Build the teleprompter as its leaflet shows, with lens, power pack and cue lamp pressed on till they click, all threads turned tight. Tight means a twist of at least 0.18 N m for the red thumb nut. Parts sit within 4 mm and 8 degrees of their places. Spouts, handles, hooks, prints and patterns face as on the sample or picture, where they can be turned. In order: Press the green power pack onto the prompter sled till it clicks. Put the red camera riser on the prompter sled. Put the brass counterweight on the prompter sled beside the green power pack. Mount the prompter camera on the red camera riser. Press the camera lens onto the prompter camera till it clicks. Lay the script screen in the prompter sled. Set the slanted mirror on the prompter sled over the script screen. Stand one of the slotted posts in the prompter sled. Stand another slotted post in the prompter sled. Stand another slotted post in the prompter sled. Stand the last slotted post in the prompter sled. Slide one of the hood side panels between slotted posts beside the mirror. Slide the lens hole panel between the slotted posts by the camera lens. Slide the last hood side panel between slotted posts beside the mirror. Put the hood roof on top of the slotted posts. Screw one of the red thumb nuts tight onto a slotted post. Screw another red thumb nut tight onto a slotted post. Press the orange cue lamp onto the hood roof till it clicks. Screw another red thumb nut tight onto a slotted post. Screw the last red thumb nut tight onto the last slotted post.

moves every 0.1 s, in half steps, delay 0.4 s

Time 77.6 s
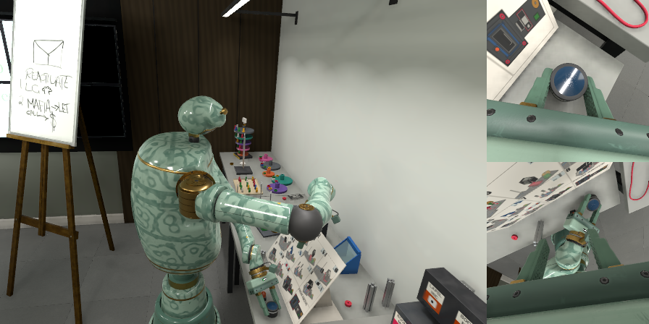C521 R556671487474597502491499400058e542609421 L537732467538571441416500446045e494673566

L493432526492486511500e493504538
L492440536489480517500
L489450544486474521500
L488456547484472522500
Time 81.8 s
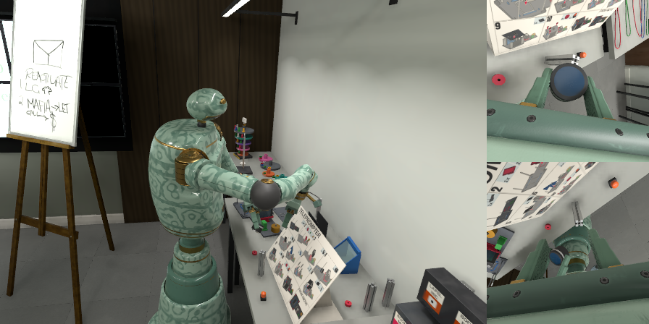C521 R548671522475597508468499405058e520609459 L525691543526571434466443425045e496678643

B498533481
B499522488
B500510495
hold
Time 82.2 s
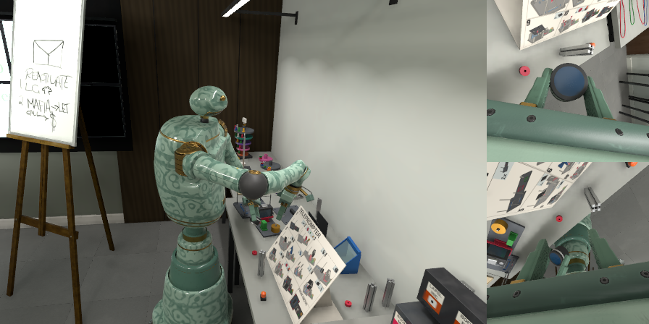C521 R545671535476597509460499408058e511609474 L523691558520571432460443428045e502678660

hold
hold
hold
hold
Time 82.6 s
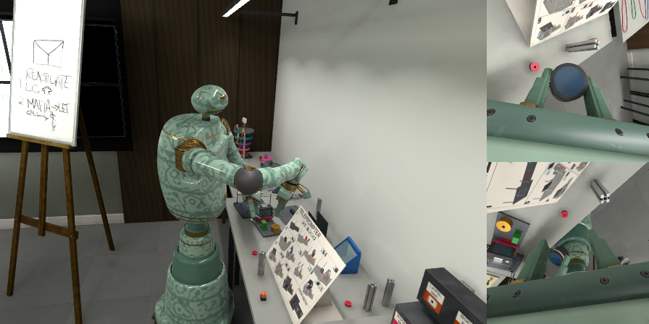C521 R544671540476597510458499409058e508609482 L523691564518571432458443430045e506678668

hold
hold
R499502507500494497500 L500500508499494504500
R498504517498486496463 L501500520496490510500
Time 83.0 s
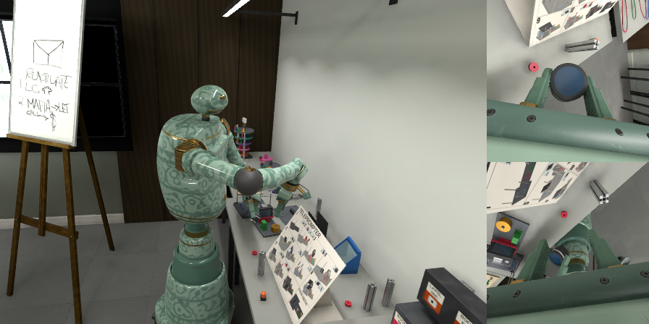C521 R544671540476597510458499409058e508609482 L523691563518571432458443430045e506678668

R497508527497478494500 L503502532495484514500
R498510531497472492500 L504502539494478519500
R499512537495466490500 L505504542492476523500
R497512538495464487500 L506504546493474526500
